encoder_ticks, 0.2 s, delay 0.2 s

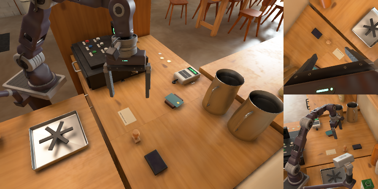R joints 1 35 2 65 -10 76 -98, 590 -82 231, 8 -15 -99, -98 -20 -5, 110. Camera 725 -431 613, -18 67 -72, 96 26 1
2059,2443,2075,2791,1930,2912,933,110

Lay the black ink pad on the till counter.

2119,2597,2114,2679,1853,2813,737,88
